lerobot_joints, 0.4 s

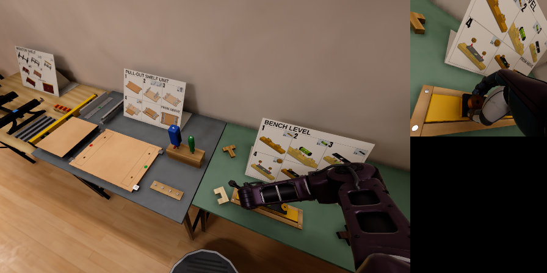R joints 64 30 -126 100 26 -81 148, 409 -164 887, 0 0 -100, 71 -71 0, 24, tips 11 20 104, 20 55 105, 6 58 104, -8 36 47, -18 35 43. Torso joints 868. Base. Camera 127 8 1585, 64 8 -77, 13 -99 0
{"j1.pos": 64.4, "j2.pos": 30.0, "j3.pos": -125.8, "j4.pos": 100.0, "j5.pos": 26.2, "j6.pos": -80.9, "j7.pos": 147.5, "grip.pos": 30, "thumb_x.pos": 10.7, "thumb_y.pos": 19.7, "thumb_z.pos": 104.0, "index_x.pos": 20.2, "index_y.pos": 55.2, "index_z.pos": 104.9, "middle_x.pos": 6.4, "middle_y.pos": 57.8, "middle_z.pos": 104.5, "ring_x.pos": -8.1, "ring_y.pos": 35.9, "ring_z.pos": 47.0, "little_x.pos": -18.4, "little_y.pos": 35.4, "little_z.pos": 42.7, "t1.pos": 868.0, "forward.pos": 0.0, "left.pos": 0.0, "turn_left.pos": 0.0}

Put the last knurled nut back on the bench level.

{"j1.pos": 65.4, "j2.pos": 36.4, "j3.pos": -130.0, "j4.pos": 103.9, "j5.pos": 9.0, "j6.pos": -67.5, "j7.pos": 131.2, "grip.pos": 42, "thumb_x.pos": 11.8, "thumb_y.pos": 15.7, "thumb_z.pos": 104.0, "index_x.pos": 20.2, "index_y.pos": 61.1, "index_z.pos": 104.9, "middle_x.pos": 5.5, "middle_y.pos": 61.6, "middle_z.pos": 104.5, "ring_x.pos": -8.1, "ring_y.pos": 34.2, "ring_z.pos": 51.7, "little_x.pos": -17.9, "little_y.pos": 32.9, "little_z.pos": 46.8, "t1.pos": 869.2, "forward.pos": -0.1, "left.pos": -0.2, "turn_left.pos": 0.0}
